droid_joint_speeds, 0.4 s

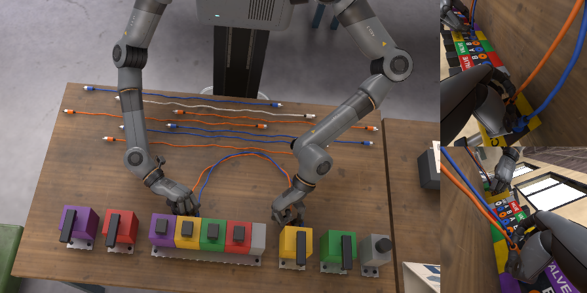R joints 22 29 -29 65 -51 34 49, 669 -107 40, 66 34 -67, 13 82 55, 1, tips 19 33 107, 25 56 109, 6 45 63, -14 43 56. L joints 39 56 -62 98 33 -33 -33, 665 197 40, 68 31 -67, -19 95 25, 0, tips 13 -36 105, 25 -56 109, 6 -45 63, -14 -43 57. Torso joints 709. Base. Camera 992 -3 1234, -43 -2 -90, -10 99 2

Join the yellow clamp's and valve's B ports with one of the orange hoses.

[0.12, -0.03, -0.01, -0.20, 0.06, 0.20, -0.10, 1.00, 0.000, 0.000, 0.000, 0.000, 0.000, 0.000, 0.000, 0.000, 0.000, 0.000, 0.000, 0.000, 0.01, -0.01, 0.00, -0.01, 0.01, 0.00, -0.01, 1.00, 0.000, 0.000, 0.000, 0.000, 0.000, 0.000, 0.000, 0.000, 0.000, 0.000, 0.000, 0.000, 0.000, 0.000, 0.000, -0.002]
